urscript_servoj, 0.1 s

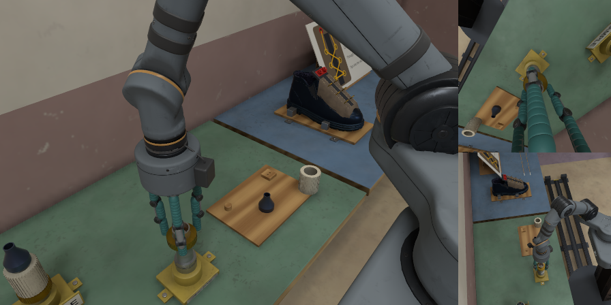R joints 42 -72 40 116 -7 28 -149, 468 61 135, 0 0 -100, 14 99 0, 54. Torso joints 873. Camera 110 302 620, 56 -59 -58, -74 -68 -2
servoj([0.7353, -1.2524, 0.6914, 2.0326, -0.1229, 0.4855, -2.6086])
rq_move(147)
set_torso([0.873])

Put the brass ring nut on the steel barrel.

servoj([0.7422, -1.2623, 0.7709, 2.0244, -0.1002, 0.3997, -2.5836])
rq_move(164)
